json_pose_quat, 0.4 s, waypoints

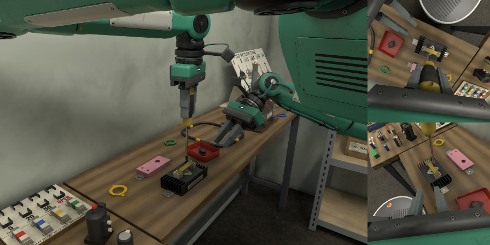R 392 31 103, 2 77 -64, 100 -3 -1, 24. L 414 129 202, 1 2 -100, -54 84 1, 31. Camera -116 491 414, 78 -51 -35, -55 -83 0
{"right": {"position": [0.392, 0.031, 0.103], "rotation": [0.300, -0.651, -0.628, -0.303], "gripper": 0.024}, "left": {"position": [0.414, 0.129, 0.202], "rotation": [0.008, -0.283, 0.959, 0.007], "gripper": 0.031}}

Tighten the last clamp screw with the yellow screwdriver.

{"left": {"position": [0.421, 0.112, 0.203], "rotation": [0.009, -0.495, 0.869, 0.002], "gripper": 0.000}}
